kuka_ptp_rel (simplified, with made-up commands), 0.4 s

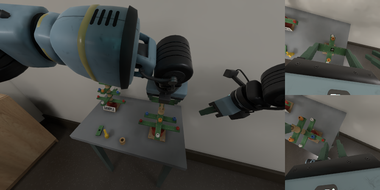R joints 149 69 -107 132 -94 68 43, 464 -254 1015, 46 20 -87, 39 -92 0, 26. L joints 149 4 -100 98 -91 73 82, 495 -84 1052, 48 -12 -87, -25 -97 0, 89. Torso joints 383. Base. Head 0 38. Camera 209 0 1298, 79 0 -62, 0 -100 0

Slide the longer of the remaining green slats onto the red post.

L: PTP_REL {A1 -1.70, A2 -0.21, A3 -1.55, A4 1.24, A5 -2.45, A6 -1.31, A7 1.93}
L: GRIP(78.6)
